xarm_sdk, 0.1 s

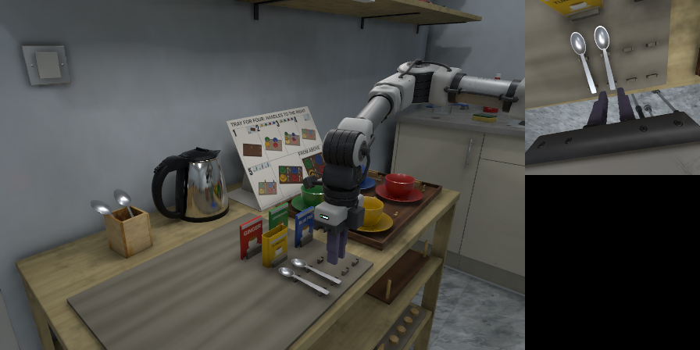R 462 421 77, 0 0 -100, 36 -93 0, 18. Base. Camera 10 827 461, 83 -44 -34, -47 -88 -1
arm.set_servo_cartesian([462.4, 420.8, 76.6, -180.0, -0.1, 21.1])
arm.set_gripper_position(142)
base.move(0.0, 0.0, 0.0)

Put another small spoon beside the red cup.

arm.set_servo_cartesian([470.3, 424.1, 62.6, -180.0, -0.1, 20.6])
base.move(-0.1, 0.1, 0.0)
